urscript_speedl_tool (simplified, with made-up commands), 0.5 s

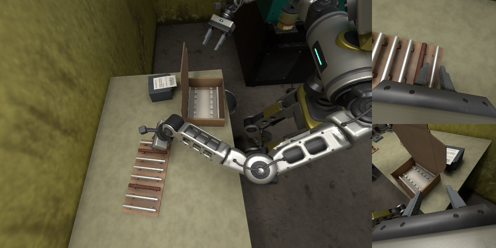R 80 542 715, -52 62 -59, -75 0 66, 60. L -190 674 281, -54 84 7, 13 0 99, 27. Base. Camera 723, -6 88 47, 100 7 0

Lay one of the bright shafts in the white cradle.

right: speedl(in_tool([0.000, 0.000, 0.000, 0.00, 0.00, 0.00]), a=5)
right: rq_move(116)
left: speedl(in_tool([-0.020, 0.000, 0.028, 0.00, 0.00, 0.00]), a=5)
left: rq_move(193)
set_base([0.000, 0.000, 0.000])
